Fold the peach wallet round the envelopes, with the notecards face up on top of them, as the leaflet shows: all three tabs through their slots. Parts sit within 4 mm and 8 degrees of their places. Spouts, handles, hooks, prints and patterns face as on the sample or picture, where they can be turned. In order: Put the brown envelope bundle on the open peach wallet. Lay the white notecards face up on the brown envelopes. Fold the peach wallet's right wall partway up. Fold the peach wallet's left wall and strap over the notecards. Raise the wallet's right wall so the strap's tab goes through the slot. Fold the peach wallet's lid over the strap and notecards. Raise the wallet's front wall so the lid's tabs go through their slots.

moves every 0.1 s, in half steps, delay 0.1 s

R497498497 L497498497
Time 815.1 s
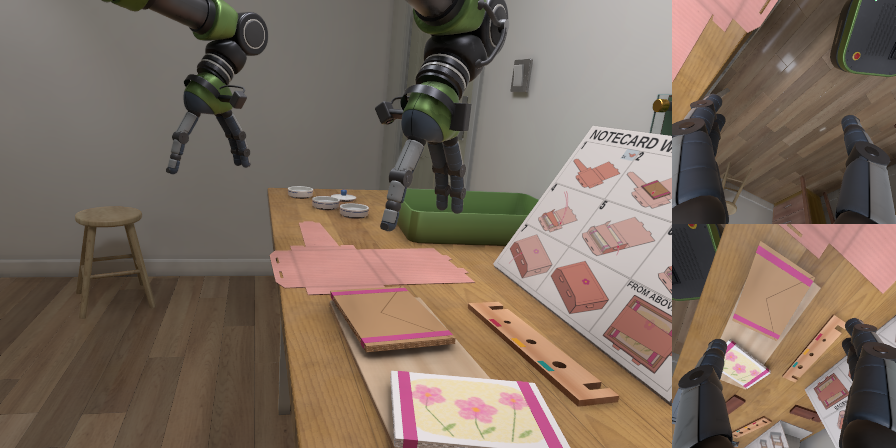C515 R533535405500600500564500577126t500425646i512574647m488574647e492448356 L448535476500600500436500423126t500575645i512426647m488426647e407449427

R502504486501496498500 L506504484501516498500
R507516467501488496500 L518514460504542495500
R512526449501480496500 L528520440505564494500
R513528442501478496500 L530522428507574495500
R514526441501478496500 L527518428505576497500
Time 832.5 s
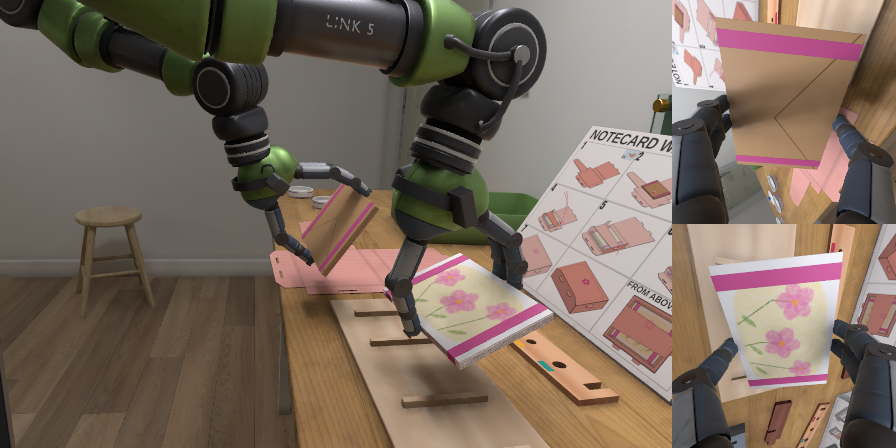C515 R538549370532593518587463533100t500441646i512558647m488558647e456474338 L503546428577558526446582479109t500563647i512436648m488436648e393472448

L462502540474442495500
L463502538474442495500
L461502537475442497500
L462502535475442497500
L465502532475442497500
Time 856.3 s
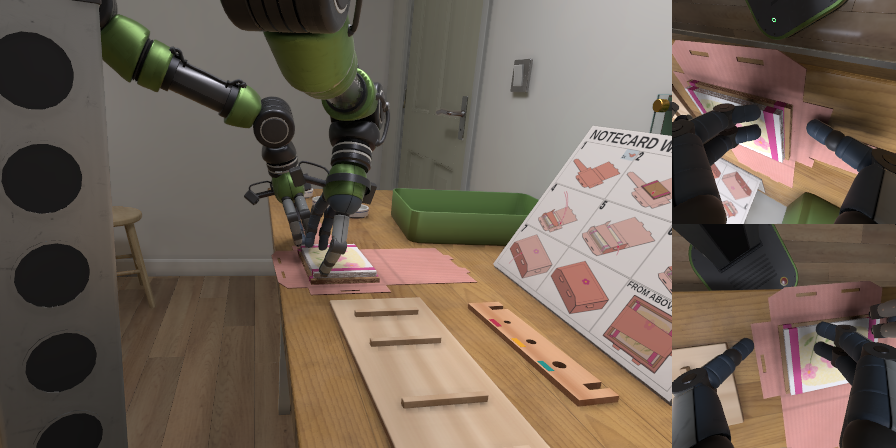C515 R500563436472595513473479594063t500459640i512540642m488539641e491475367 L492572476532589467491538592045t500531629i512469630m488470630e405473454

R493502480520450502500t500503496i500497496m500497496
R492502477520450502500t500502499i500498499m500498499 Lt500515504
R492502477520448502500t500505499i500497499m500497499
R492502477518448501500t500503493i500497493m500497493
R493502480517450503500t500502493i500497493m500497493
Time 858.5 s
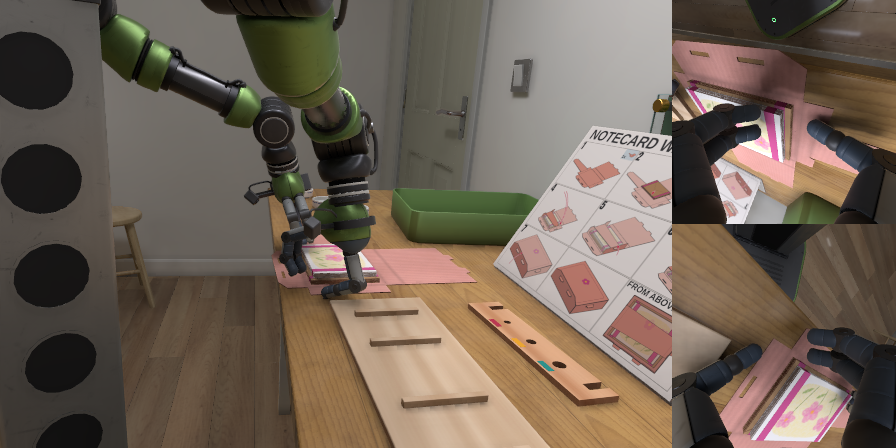C515 R497573430461591513423459550044t500470629i512531630m488530630e490474358 L492572476532589467491538592045t500532629i512469630m488470630e405473455

Lt500515505
R498498512t500497502
R499494511505498507500
R500490512510498515500
R503486511514498520500
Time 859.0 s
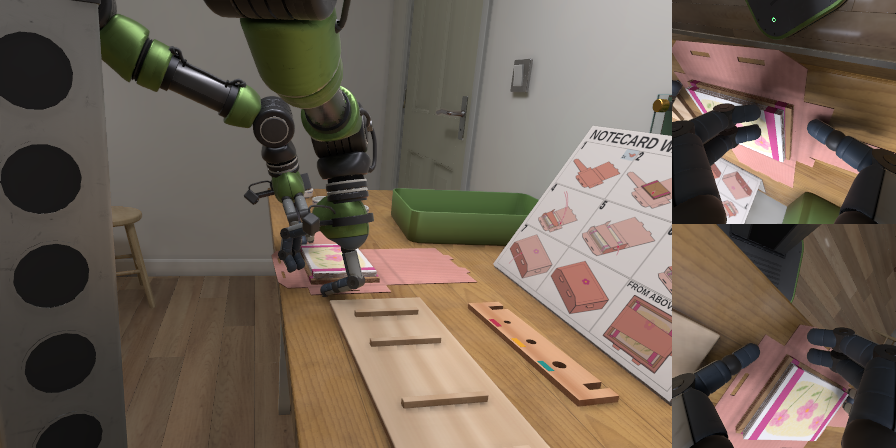C515 R496571431457589514425456549047t500466630i512531630m488530630e489474358 L492572476532589467491538592045t500532630i512469630m488470630e405473454

R506482510516500521500t500501500 Lt500514504
R505482512514500520500
R502482513512500516500t500505499
R502484517508500509500t500506499
R501486519506498506500t500507498
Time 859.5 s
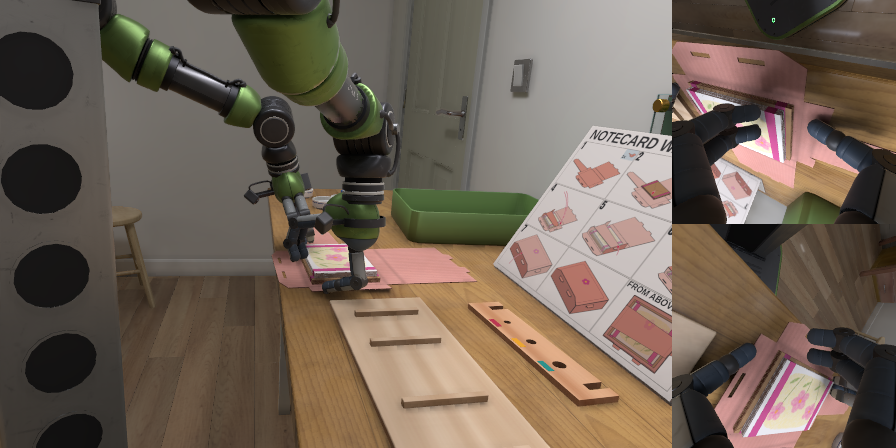C515 R497568432446581522432443545050t500463631i512531630m488530630e486473357 L492572476532589467491537592046t500533630i512469630m488470630e405473454

R499492518t500508498 Lt500513504
Rt500508498 Lt500512504
Rt500508499
Lt500511504
R499500506502500501500
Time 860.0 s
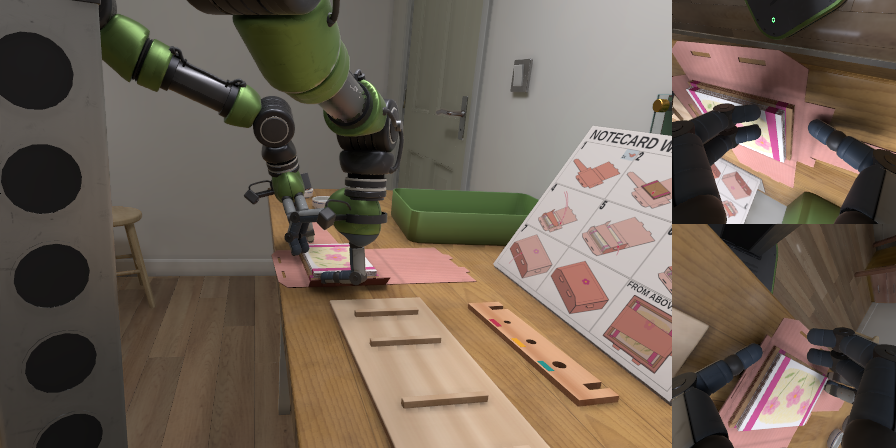C515 R497567434445581522432442544042t500471629i512531630m488530630e486473358 L492572476532589467491537592046t500533630i512469630m488470630e405473454

Rt500502500
Rt500501500 Lt500511504
R497500505t500500501
R496492500505504491500t500499501
R494482494510510483500t500498501
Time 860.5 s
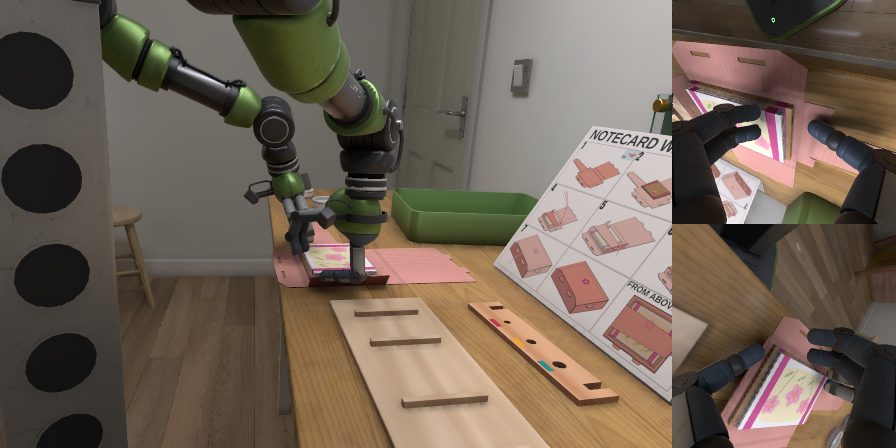C515 R497566434447581524431442544042t500471629i512531630m488530630e486473357 L492572476532589467491537592046t500532630i512469630m488470630e405473454

R494480499514514476500 Lt500511504
R492482509516516472500t500499500 Lt500511504
R491496520514516471500t500499500
R489508524514516471500
R491524516514516471500 L496508495t500510504
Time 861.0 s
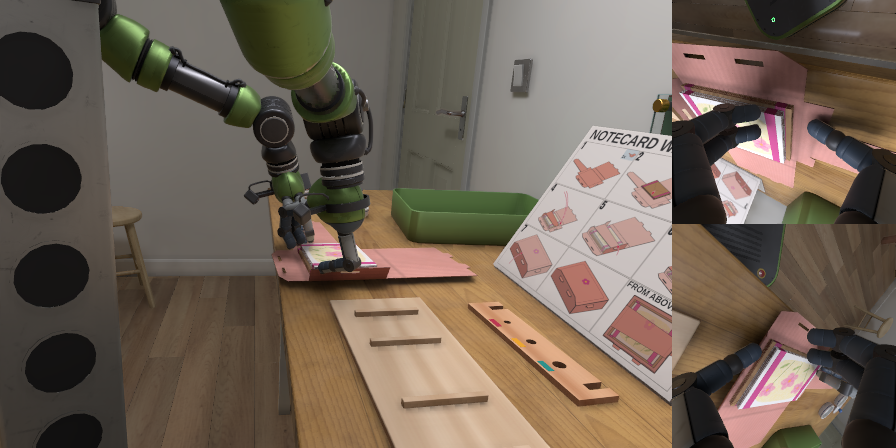C515 R496564435466587536426452546045t500469630i512531630m488530630e488471347 L492572476532589467491537592045t500532630i512469630m488470630e405473454

R494532506515516474500 L496498495
R499534497511510481500 L495490497
R500532496 L496484502
R502526497 L499486538t500505501
R499522497 L503488580t500498498
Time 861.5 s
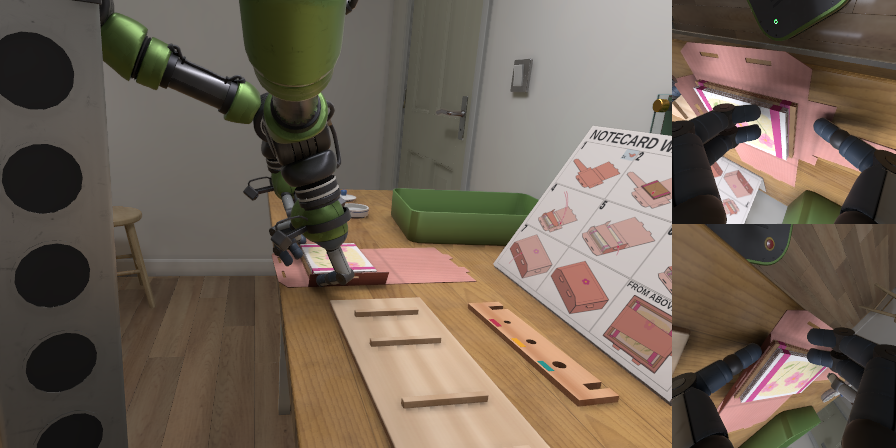C515 R495571436483587546423460549045t500469630i512531630m488530630e495471346 L492569477531589466491539592054t500541634i512469630m488470630e404473453

R500518496 L504492610t500492496
R500514496 L503494619t500492497
Rt500498501 L503496619t500494498
R498510496 L505496620
L503496619
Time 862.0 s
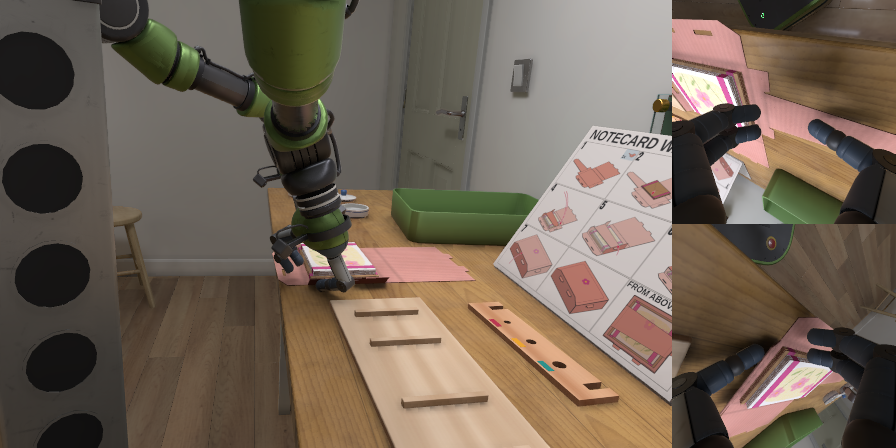C515 R496573436484588546423460549042t500472627i512531630m488530630e495471347 L493568504532588465491540591045t500532630i512469630m488470630e418475456

Rt500495503 L502496618
Rt500494503 L497500611
Rt500493504 L493508597
L494516563
Rt500492504 L495520529
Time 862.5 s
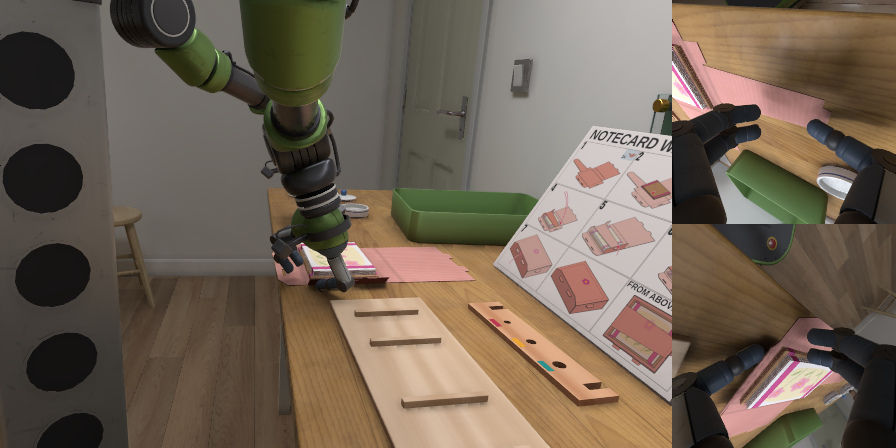C515 R496573436484588545422460549042t500471628i512531630m488530630e495471347 L493569527532588465491540591045t500532630i512469630m488470630e430475469

Rt500492504 L497520505
Rt500491505 L498518499
Rt500491505
Rt500490505
Rt500490505
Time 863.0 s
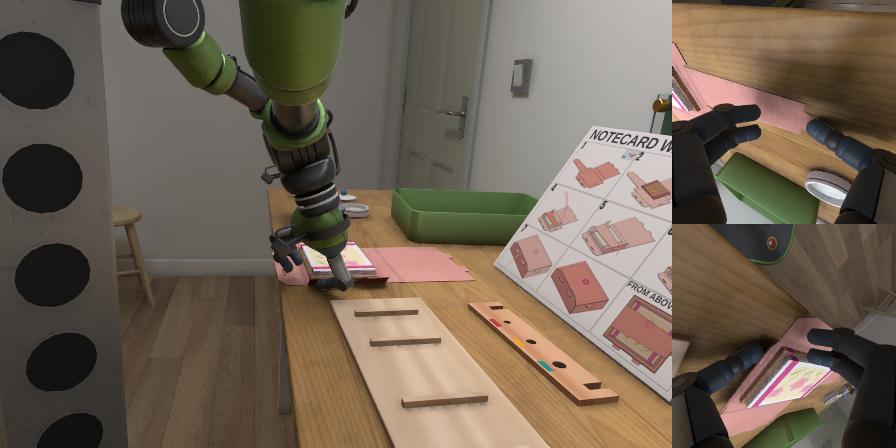C515 R496573436484588545422460549043t500471629i512531630m488530630e495471347 L492572528532588465491539592044t500531629i512469630m488470630e431474471

Rt500489505
hold
Lt500501501
R498504499501502503500t500488504
R498496499501504503500 Lt500502501
R500494493t500488504
R503494483 L500502496
R504486481t500493502
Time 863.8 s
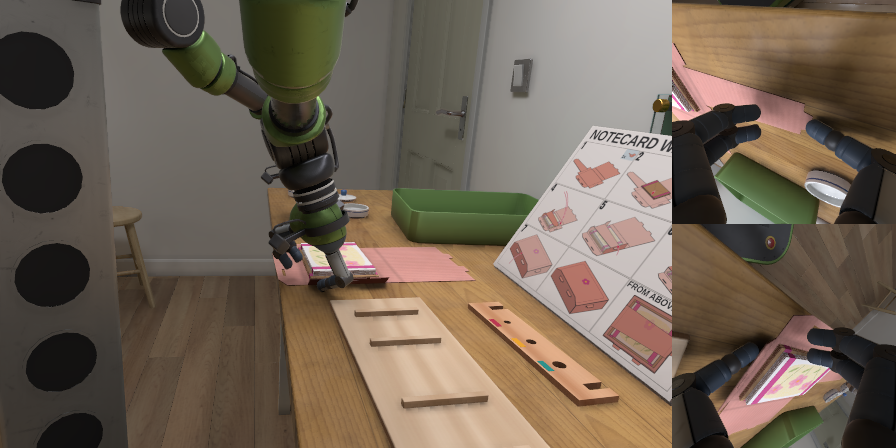C515 R495571436484588546424460551050t500464632i512531630m488530630e495471345 L492572528531588466491539592044t500530629i512469630m488470630e431474471

R503478486t500495501 Lt500503501
R500470500t500500499
R497470510t500507497
R493478524t500508497
R491492532t500507498
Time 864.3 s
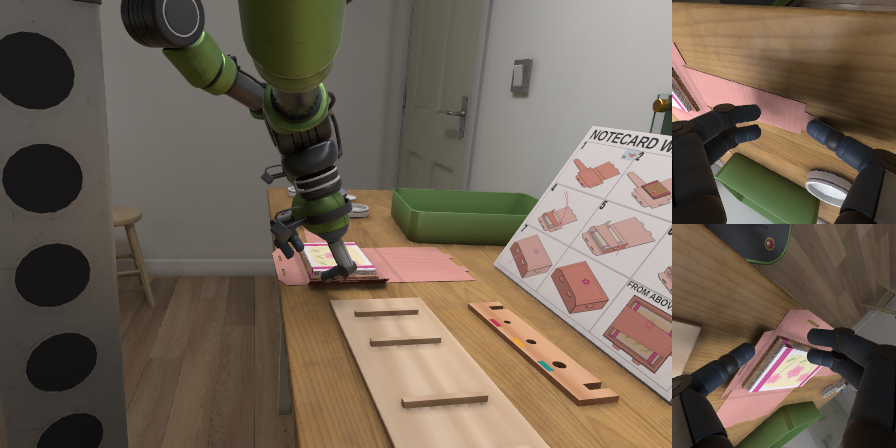C515 R496565436484587546424460551049t500465631i512531630m488530630e495470343 L492572528531589466491539592045t500531629i512469630m488470630e431474471

R492506530
R494514522 Lt500503502
R498512512
hold
hold
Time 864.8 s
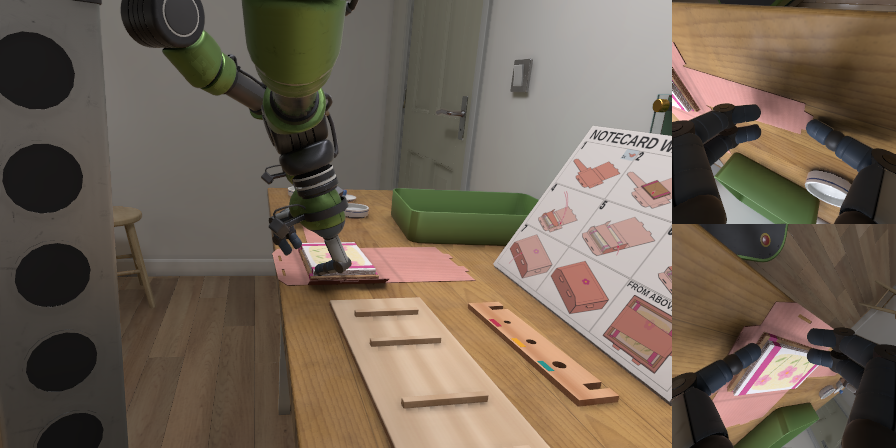C515 R494567441484587546424460551045t500468630i512531630m488530630e495471348 L492572528531589466491539592044t500531629i512469630m488470630e431474471

hold
R499508497
R500518496
R501522494
R501520494
R501518489
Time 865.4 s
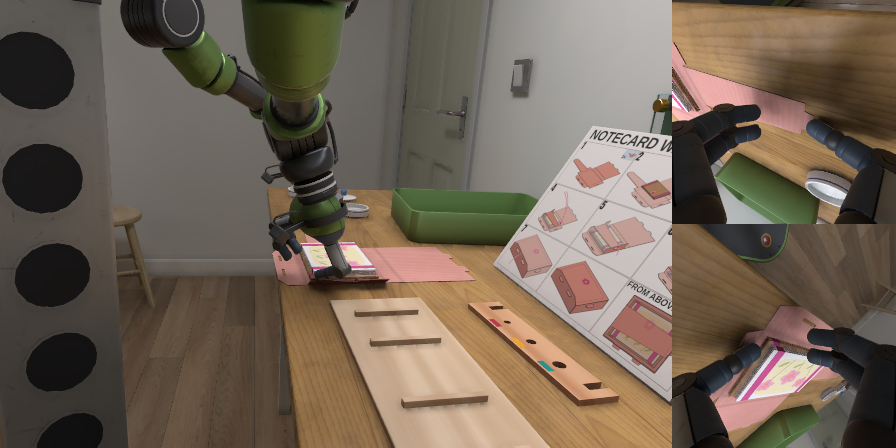C515 R495570440484587546424460550045t500468630i512531630m488530630e495472349 L492572528531589466491539592044t500531629i512469630m488470630e431474471

R501518489 Lt500504501
R500516488
R499516490
Rt500496501 Lt500504502
hold
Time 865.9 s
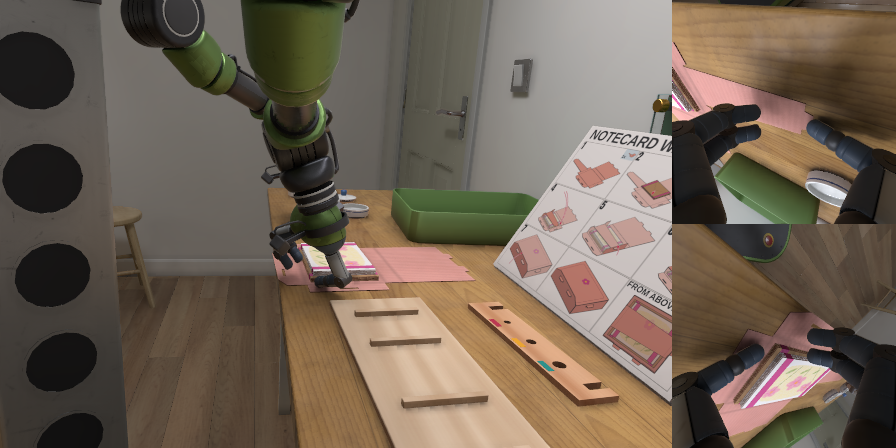C515 R495573439484587546424460550041t500472628i512531630m488530630e495472349 L492572528531589466491539592045t500531629i512469630m488470630e431474471

Rt500493503
Rt500492504
Rt500491504
Rt500490505
Rt500489505 L504504498
Rt500488505 L506504497497502501500
Rt500488505 L507504492t500505502
Rt500487505 L506502490
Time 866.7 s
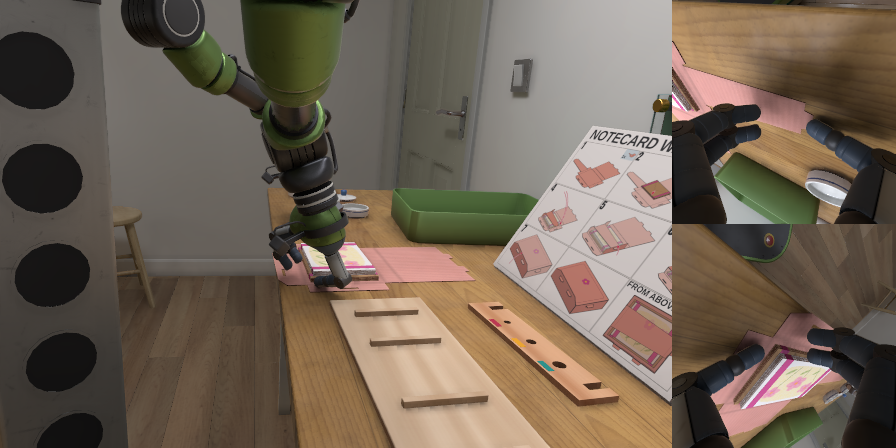C515 R495573439485588546423460550041t500472628i512531630m488530630e495472349 L493572528531589465491539592044t500531629i512469630m488470630e432474471

Rt500487506 L504498489
Rt500486506 L503492490
Rt500485506 L502486492
L501480494499502497500t500501500
Rt500484505 L500470496t500498499
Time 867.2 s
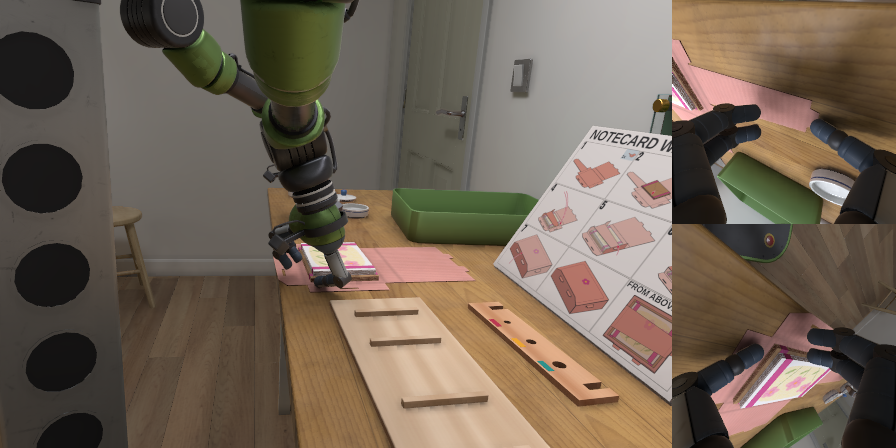C515 R495572439485588546423460551042t500471628i512531630m488530630e495472349 L494570527531588465491539591050t500536631i512469630m488470630e431475470

L500462493499500497500t500497499
Rt500483505 L501448489499500497500t500496499
Rt500483506 L503438483500500496500t500496499
Rt500482506 L505426475500500496500t500495499
L506418465500500496500t500494499
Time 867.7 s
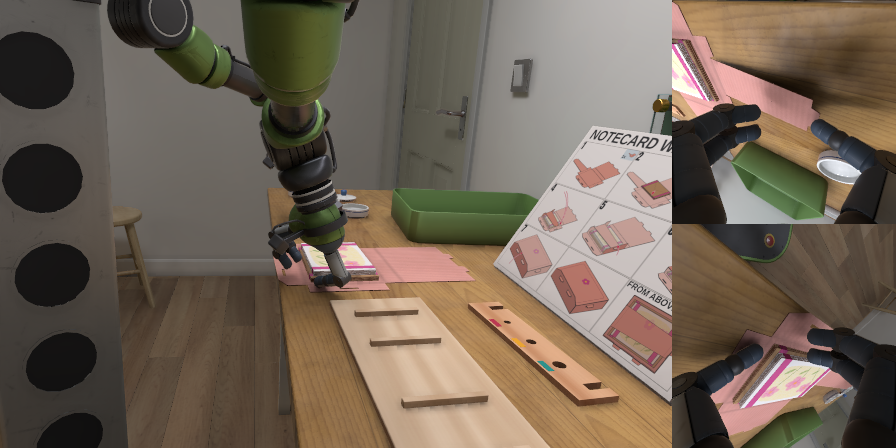C515 R495572439485588545423461551043t500471629i512531630m488530630e495472349 L494560526533588465493539592049t500536630i512469630m488470630e426475464

Rt500482505 L510412450500500496500t500494499
Rt500482505 L511410437499500495500t500493498
Rt500481505 L514412423497500494500
L517418410494502494500t500494499
L519428398492502493500t500495500
